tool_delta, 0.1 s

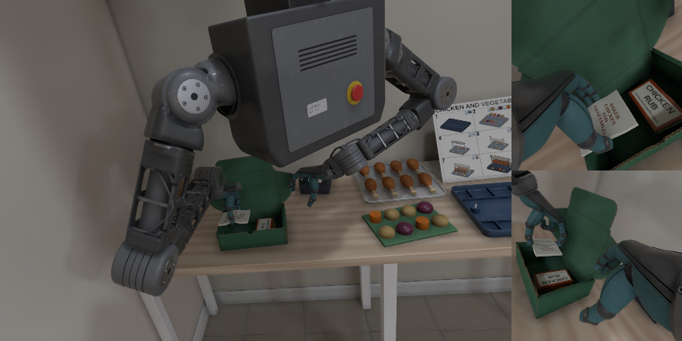R 54 536 890, -41 91 6, -54 -30 79, 72, tips 15 3 124, 24 90 126, 6 91 126, -10 40 66. L -181 577 906, -1 100 -1, -12 -1 -99, 68, tips 15 -6 124, 23 -89 125, 6 -89 125, -10 -40 62. Base. Camera 680, -8 42 90, 98 18 0

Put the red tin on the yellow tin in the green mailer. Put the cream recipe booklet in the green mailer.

R498507493496502519500t500500500i500500500m500500500r500500500 L500500500500500500485t500497500i500501500m500501500r500500500 B500500500
